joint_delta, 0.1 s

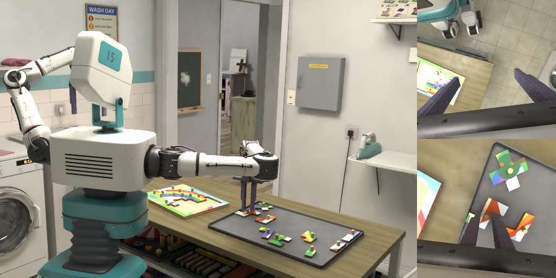R joints 83 76 -83 99 -92 90 35, 427 -440 37, 0 0 -100, -21 -98 0, 26. L joints 157 39 -117 87 139 -112 46, 356 236 406, 0 0 -100, 0 100 0, 128. Torso joints 323. Base. Camera -1274 -709 697, 95 25 -21, 26 -97 2

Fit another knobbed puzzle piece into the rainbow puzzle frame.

R491500496499496488500500 B500500500
